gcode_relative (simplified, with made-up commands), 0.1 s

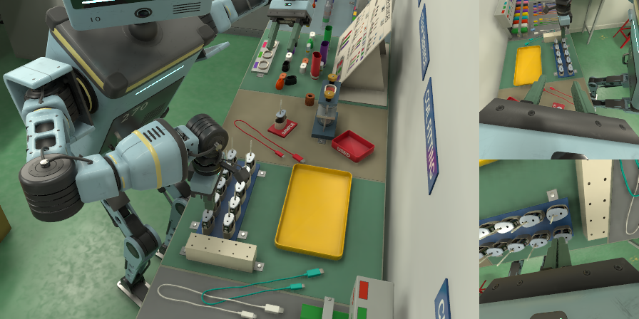R 461 -141 890, -1 0 -100, 42 -91 -1, 1. L 364 263 1093, 24 -76 -61, -97 -14 -20, 50. Base. Camera 991 -685 1720, -46 57 -67, 78 63 0

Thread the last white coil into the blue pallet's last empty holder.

T1 G91 G1 X-0.1 Y0.2 Z-2.1 A0.0 B0.0 C0.0 S0.0
